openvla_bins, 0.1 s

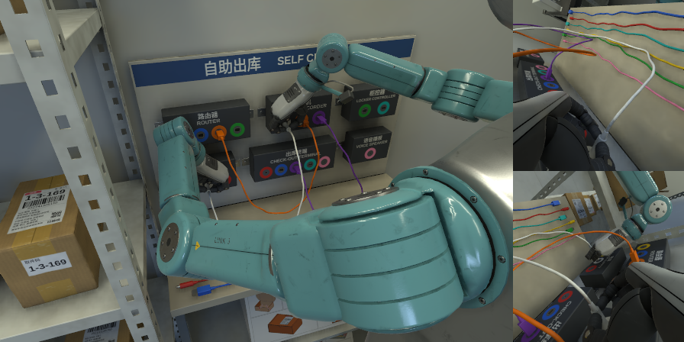R 78 -106 828, 6 51 86, -94 32 -12, 0, tips 18 35 106, 18 57 108, 6 45 63. L -130 53 857, -29 56 78, -94 -5 -33, 0, tips 18 -35 106, 19 -57 108, 6 -45 64. Base. Camera 625, -2 -84 -54

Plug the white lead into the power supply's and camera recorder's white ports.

128 127 129 128 128 128 0 128 128 128 128 128 128 128 128 128 128 127 129 128 128 128 0 128 128 128 128 128 128 128 128 127 128 128 128
